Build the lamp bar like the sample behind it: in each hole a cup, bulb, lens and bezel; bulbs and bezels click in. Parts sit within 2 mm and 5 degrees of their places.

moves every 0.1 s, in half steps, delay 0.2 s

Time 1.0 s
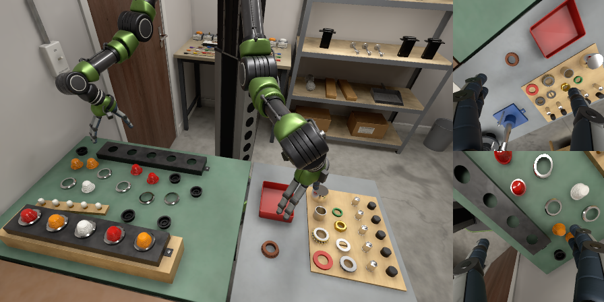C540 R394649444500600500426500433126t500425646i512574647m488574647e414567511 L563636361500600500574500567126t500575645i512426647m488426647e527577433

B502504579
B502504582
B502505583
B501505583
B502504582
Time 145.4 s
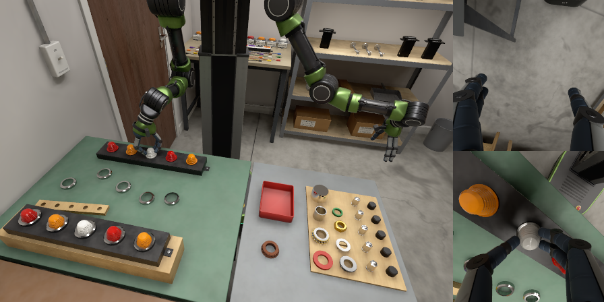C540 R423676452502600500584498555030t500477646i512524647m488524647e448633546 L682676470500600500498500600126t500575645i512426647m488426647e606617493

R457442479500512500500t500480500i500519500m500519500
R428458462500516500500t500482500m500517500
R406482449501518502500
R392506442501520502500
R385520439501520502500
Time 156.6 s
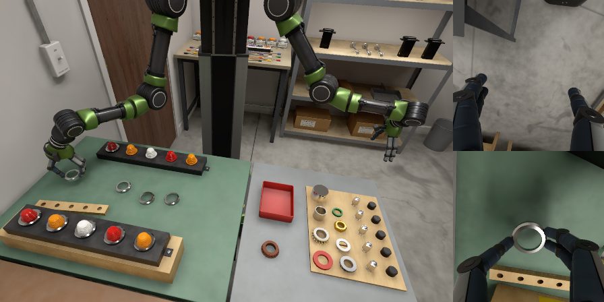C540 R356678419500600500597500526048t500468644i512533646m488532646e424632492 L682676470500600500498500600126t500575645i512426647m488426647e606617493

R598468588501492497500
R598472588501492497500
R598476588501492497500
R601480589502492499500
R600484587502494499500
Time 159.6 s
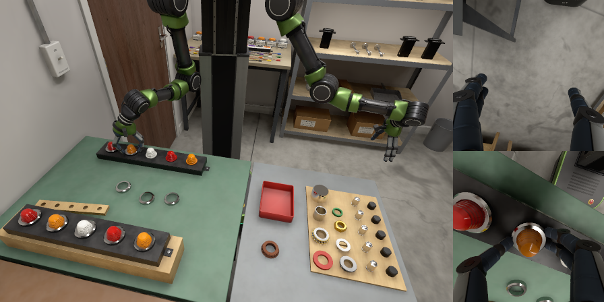C540 R400680456501600500593499537048t500468644i512533645m488532646e455635538 L682677471500600500498500600126t500575645i512426647m488426647e606617493

R499492503
R499492503
hold
hold
hold
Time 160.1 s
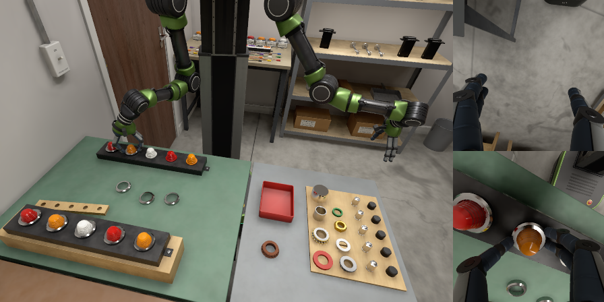C540 R400679456501600501593499536047t500468644i512532646m488532646e455635539 L682676470500600500498500600126t500575645i512426647m488426647e606618493

R498498501500498500500t500512498i500491499m500491499
Rt500501500i500501500m500501500
R498500501t500499500i500501500m500501500
R498496501t500498500i500502500m500502500
R498482501500498500500t500497500i500503500m500503500
R499464498500496500500t500492500i500508500m500508500
R501456474500494500500t500490501i500510500m500510500
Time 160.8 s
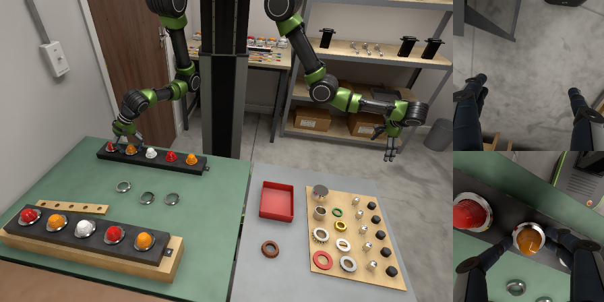C540 R400679456501600501593499537052t500465645i512535646m488534647e455635539 L682676470500600500498500600126t500575645i512426647m488426647e606617493

R503458444500492500500
R507476407500492500500t500495500
R510498382500490500500t500498500
R512514369498490501500
R511524364498490501500m500501500
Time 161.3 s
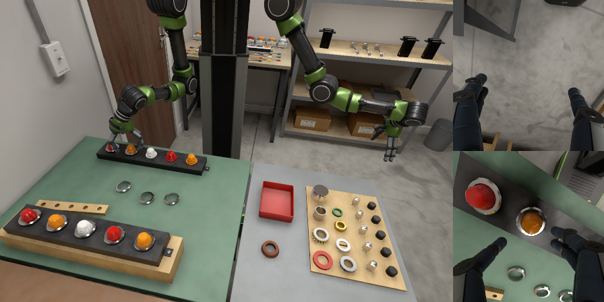C540 R401672447501600501591499541073t500455645i512545646m488544647e448637528 L682676470500600500498500600126t500575645i512426647m488426647e606617493

R512528366497490499500
R511532372497490499500
R509534392497492499500
R507534416498492501500
R505528450
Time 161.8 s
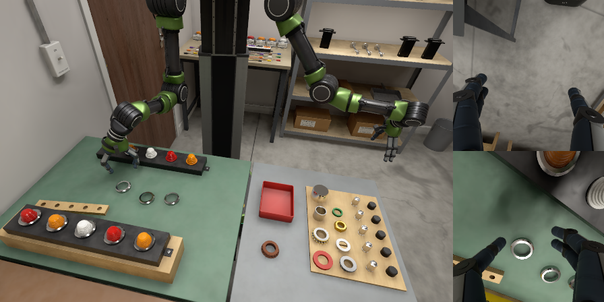C540 R404677420500600500588500548074t500454645i512545646m488545647e441637508 L682676470500600500498500600126t500575645i512426647m488426647e606617493

R502520476
hold
hold
hold
hold
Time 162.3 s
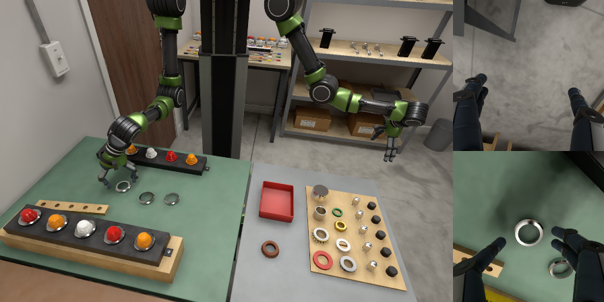C540 R405681411500600500586500550074t500454645i512545646m488545647e440636503 L682676470500600500498500600126t500575645i512426647m488426647e606617493

R497510502t500504500i500495500m500496500
R498518504t500505500m500495500
R498526504t500505500i500495500
R499524503t500505500i500495500m500495500
R498520501t500505500i500495500m500495500
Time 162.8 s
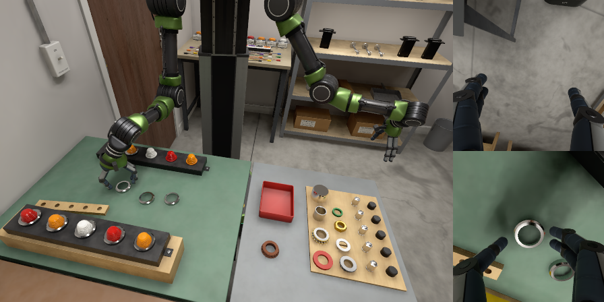C540 R404683411500600500587500550066t500458645i512541646m488541647e440636503 L682676470500600500498500600126t500575645i512426647m488426647e606617493

R498514501t500505500i500495500m500495500
Rt500505500i500495500m500495500
Rt500505500i500495500m500495500
Rt500505500i500495500m500495500
Rt500501500i500499500m500499500
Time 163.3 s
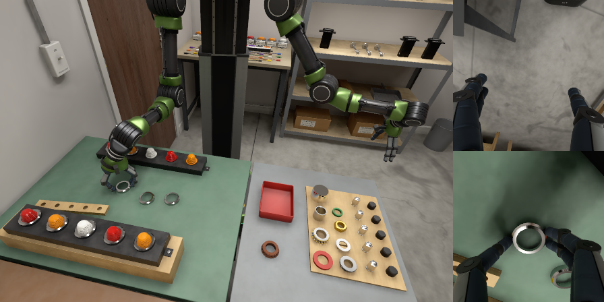C540 R404687411500600500586500550052t500465646i512534646m488534647e440637503 L682676470500600500498500600126t500575645i512426647m488426647e606617493

Rt500509498i500494499m500494499
R499498503t500518495i500487497m500487497
R500482504t500524493i500482496m500482496
R503462512500498500500i500482496m500482496
R511440530i500480496m500480496
R523426556m500480495
R534424582499496498500
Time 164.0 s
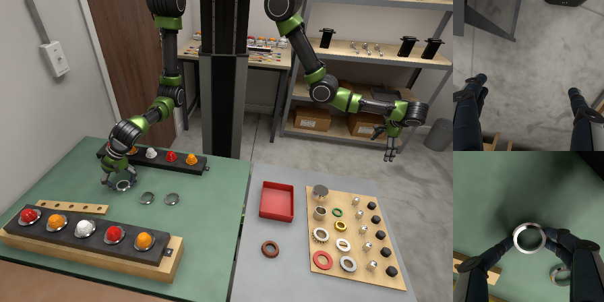C540 R405683412500600500586500550048t500468645i512533646m488533647e441637505 L682676470500600500498500600126t500575645i512426647m488426647e606617493

R543432605
R547446616502496499500
R551456623502496499500
R551468623
R551478619
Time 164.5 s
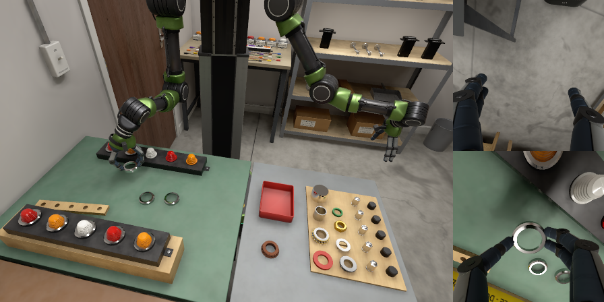C540 R413670429500600499585500552047t500468645i512533647m488532647e445638522 L682676470500600500498500600126t500575645i512426647m488426647e606617493

R543494605502498499500
R534504582
R521510553500498500500
R509510527500498500500
R502508511
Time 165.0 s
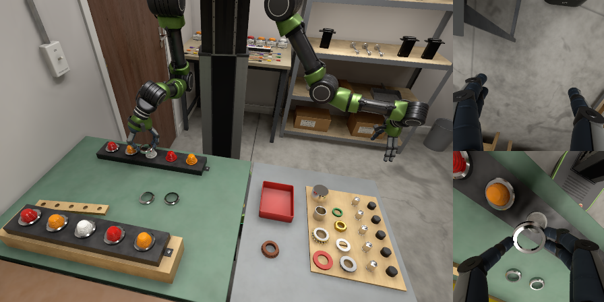C540 R422667449500600500584500554047t500468645i512533647m488532647e447635541 L682676470500600500498500600126t500575645i512426647m488426647e606617493

hold
hold
hold
R497514502502500499500
R498528501503500498500
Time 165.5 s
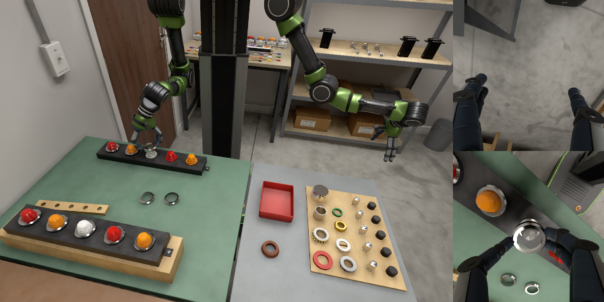C540 R423668452500600500584500554047t500468645i512533647m488532647e447634545 L682676470500600500498500600126t500575645i512426647m488426647e606617493

R498540501
R498546501
R497540502
R497534502
R499530503
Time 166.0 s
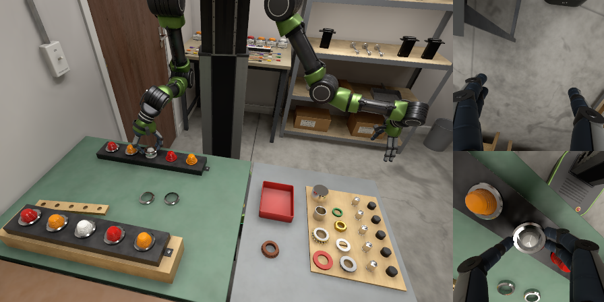C540 R423675452501600502584499554047t500468645i512533647m488532647e447634545 L682676470500600500498500600126t500575645i512426647m488426647e606617493

R499530503
R499534503
R498536501
R497536502
R497532502
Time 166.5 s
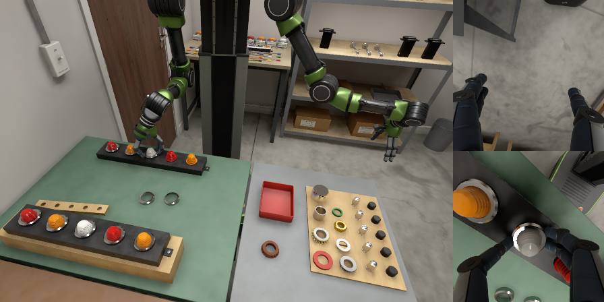C540 R423679452500600501584499555048t500468644i512533646m488532646e447633546 L682676471500600500498500600126t500575645i512426647m488426647e606617493

R497522502
R497508502
R499500503
R499494503
R499492503
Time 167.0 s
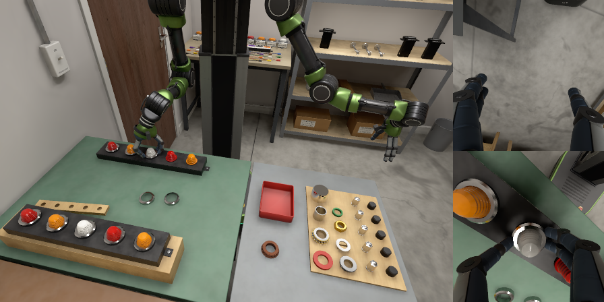C540 R423679452501600501584499554048t500468644i512533646m488533646e448633546 L682677471500600500498500600126t500575645i512426647m488426647e606618493

hold
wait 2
R498498501500498500500t500517496i500487497m500486497
R498500501t500506499i500496499m500496499
Rt500499500i500501500m500501500
R498496501t500498500i500502500m500502500
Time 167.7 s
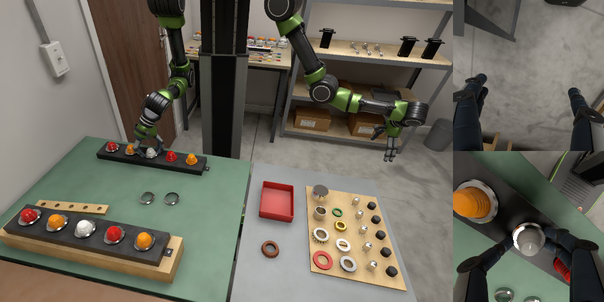C540 R423679452501600502584499555048t500468644i512533647m488532646e447633546 L682676470500600500498500600126t500575645i512426647m488426647e606617493

R498482501500498500500t500497500i500503500m500503500
R499464498500496500500t500497500i500504500m500504500
R501450478500494500500t500489500i500510500m500510500
R505448450498492501500t500490501
R511466414498490501500
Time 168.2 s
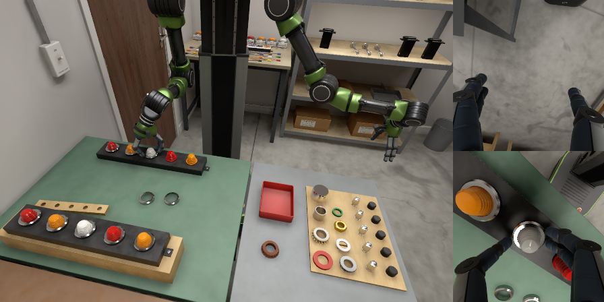C540 R423677452500600502583499556055t500464645i512536647m488536646e447633546 L682676470500600500498500600126t500575645i512426647m488426647e606617493

R517488389500490500500m500503500
R519506374499490498500
R519516366499488498500
R519522366497488499500
R519524366497488499500
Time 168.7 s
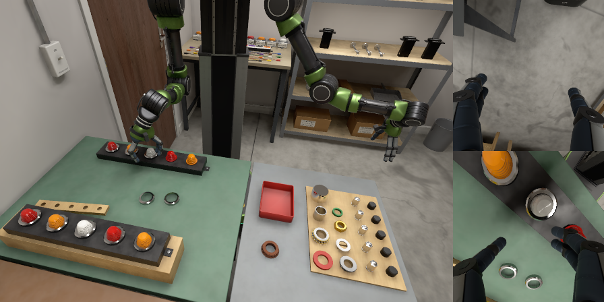C540 R425671435500600501579499561073t500454646i512545647m488544647e445637529 L682676470500600500498500600126t500575645i512426647m488426647e606617493

R520528371497490499500
R518532376497490499500
R514534396497490499500
R509534419497492499500
R506526452497494499500
